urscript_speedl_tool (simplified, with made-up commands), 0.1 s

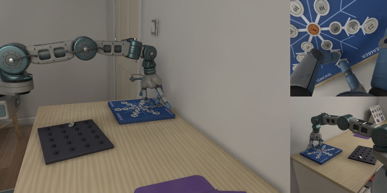R 58 363 1079, 17 98 10, 83 -19 53, 8, tips 0 -12 156, 124 0 138, 0 16 158, -124 0 138. Base. Camera 403, 1 29 96, 100 -3 0

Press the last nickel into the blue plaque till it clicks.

speedl(in_tool([-0.005, -0.052, -0.110, 0.06, -0.06, 0.46]), a=5)
rq_move(218)
set_thumb([0.000, 0.000, 0.000])
set_index([0.000, 0.000, 0.000])
set_middle([0.000, 0.000, 0.000])
set_ring([0.000, 0.000, 0.000])
set_base([0.000, 0.000, 0.00])
